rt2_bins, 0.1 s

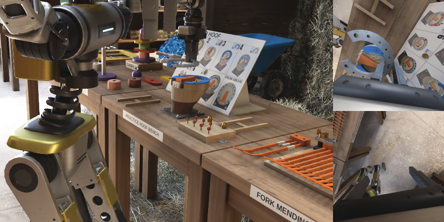R 352 -381 383, 0 0 -100, 0 -100 0, 110. L 251 481 186, -1 0 -100, 48 88 0, 23. Base. Camera 519 -1034 452, -22 93 -29, 97 24 4

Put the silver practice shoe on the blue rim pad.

0 128 128 128 128 128 128 0 138 126 123 128 128 128 234 128 128 128
